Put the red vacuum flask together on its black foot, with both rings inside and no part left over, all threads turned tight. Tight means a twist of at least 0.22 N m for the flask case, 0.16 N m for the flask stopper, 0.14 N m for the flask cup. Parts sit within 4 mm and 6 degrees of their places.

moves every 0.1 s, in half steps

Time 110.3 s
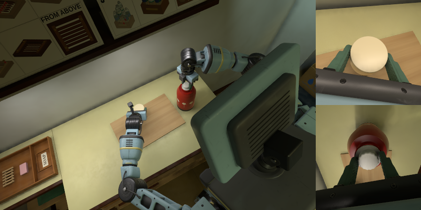C561 R517711389500600500564500423052e593671383 L445743375497567574600500504069e451707257

R504472500500498500500 L558426513
R512466503505494504500 L560424517
R528464506509492509500 L560424517
R554474512514486513500 L563422516500498500500e501468527
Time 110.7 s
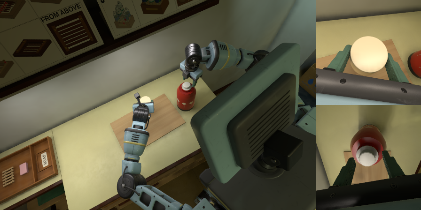C561 R521703390495600505568507427057e597668384 L458727378497567574600500504069e450702260

R573488514517482516500 L563422516e505466533
R577496514520480518500 L563424516e508466535
R573492514523480517537 L562426518
R565476512524480515500 L563426516
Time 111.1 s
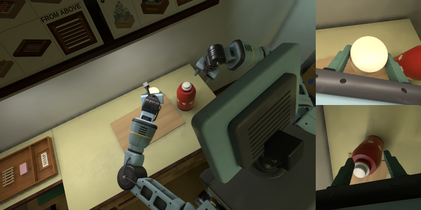C561 R538701393480596519576527441069e620669387 L472710381497567574600500504069e452694268

R557456511524480515500 L563426516500498500500
R548440511524480515500 L557432515
R543432511526480514500 L550442512
R540426510525482514500 L535460510
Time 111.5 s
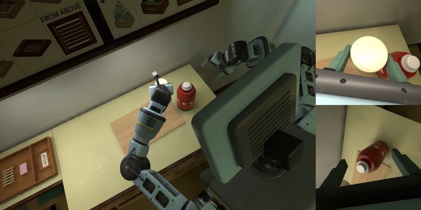C561 R549687395465588534579546460094e638667384 L484696384496567574600500505069e456687277

R533426509521484512500 L522476506
R523444506515490507500 L508490502
R514466502508494502500 L502498501
R505484503504498502500
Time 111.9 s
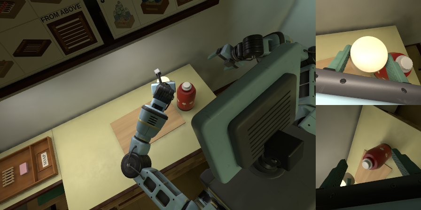C561 R553677396459582539579553471094e645665382 L486694385496567574600500505069e458685279

hold
R500502500500500500500
hold
hold
R500500500
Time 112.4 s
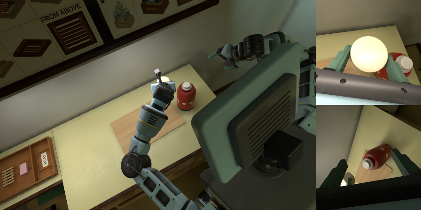C561 R553677397459582540579554471094e646665382 L486694385496567574600500505069e458685279

R500500500508486493500 L504500500
R500500500520460481500e505492498 L514500502
R500500500531436470500 L532500508
R502500501539420463500 L550500512
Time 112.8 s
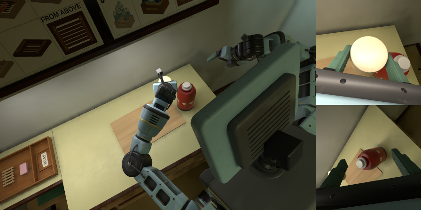C561 R553677396459582540590544501094e646664381 L489694386496567574600500505069e459685280

R500500500543412458500 L566500515
R500500500544410457500 L574502516
R500500500544410457500 L574506516
R500500500544410457500e505492498 L568508514
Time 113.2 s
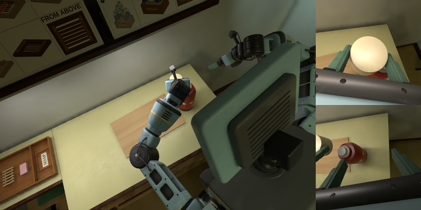C561 R553677397459582540574504568094e646664381 L504695389496567574600500505069e467684288

R500500500544410457500 L560510512503500499500
R500500500543410458500 L552516511
R500502500543408458500 L541526508
R499500502544408457500 L524534505
